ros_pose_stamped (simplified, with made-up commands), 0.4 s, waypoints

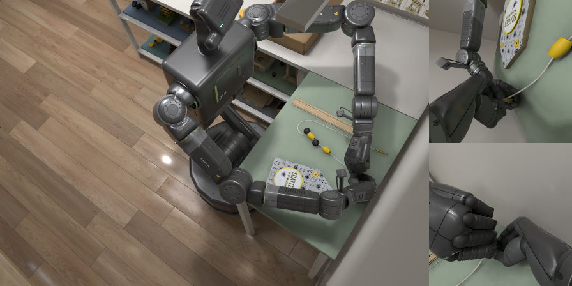R 600 77 23, -37 65 -66, 87 49 0, 11, tips 15 28 124, 15 63 126, 7 45 62, -10 43 56, -22 42 51. L 596 81 64, 62 -3 -79, 6 100 0, 0, tips 18 -40 107, 19 -52 108, 7 -45 63, -10 -43 56, -22 -42 51. Base. Camera 674 -471 1283, -40 23 -89, 73 66 -16
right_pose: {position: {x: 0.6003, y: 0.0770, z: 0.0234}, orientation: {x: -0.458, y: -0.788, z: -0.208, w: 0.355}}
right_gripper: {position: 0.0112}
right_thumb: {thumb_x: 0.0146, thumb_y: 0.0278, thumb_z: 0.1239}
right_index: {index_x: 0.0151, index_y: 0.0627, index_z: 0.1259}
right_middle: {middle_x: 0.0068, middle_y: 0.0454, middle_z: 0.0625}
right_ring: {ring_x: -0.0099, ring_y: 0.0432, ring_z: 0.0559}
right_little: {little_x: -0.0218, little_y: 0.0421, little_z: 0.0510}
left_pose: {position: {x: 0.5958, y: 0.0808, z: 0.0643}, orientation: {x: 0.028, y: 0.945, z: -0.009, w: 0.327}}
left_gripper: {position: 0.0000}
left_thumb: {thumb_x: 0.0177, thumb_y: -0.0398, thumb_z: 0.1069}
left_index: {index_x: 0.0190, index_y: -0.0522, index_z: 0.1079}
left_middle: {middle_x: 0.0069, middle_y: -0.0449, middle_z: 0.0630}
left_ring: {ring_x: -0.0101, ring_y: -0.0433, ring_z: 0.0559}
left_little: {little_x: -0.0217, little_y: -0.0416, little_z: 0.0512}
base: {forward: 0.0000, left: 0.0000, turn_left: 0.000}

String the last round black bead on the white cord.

right_pose: {position: {x: 0.6003, y: 0.0773, z: 0.0234}, orientation: {x: -0.458, y: -0.788, z: -0.208, w: 0.355}}
right_gripper: {position: 0.0000}
right_thumb: {thumb_x: 0.0152, thumb_y: 0.0373, thumb_z: 0.1215}
right_index: {index_x: 0.0163, index_y: 0.0532, index_z: 0.1233}
right_middle: {middle_x: 0.0068, middle_y: 0.0454, middle_z: 0.0624}
right_ring: {ring_x: -0.0100, ring_y: 0.0434, ring_z: 0.0556}
right_little: {little_x: -0.0214, little_y: 0.0422, little_z: 0.0511}
left_pose: {position: {x: 0.5961, y: 0.0816, z: 0.0454}, orientation: {x: 0.028, y: 0.944, z: -0.008, w: 0.327}}
left_thumb: {thumb_x: 0.0184, thumb_y: -0.0453, thumb_z: 0.1042}
left_index: {index_x: 0.0200, index_y: -0.0473, index_z: 0.1052}
left_middle: {middle_x: 0.0069, middle_y: -0.0449, middle_z: 0.0629}
left_ring: {ring_x: -0.0102, ring_y: -0.0436, ring_z: 0.0556}
left_little: {little_x: -0.0213, little_y: -0.0416, little_z: 0.0512}
base: {forward: 0.0000, left: -0.0001, turn_left: 0.000}
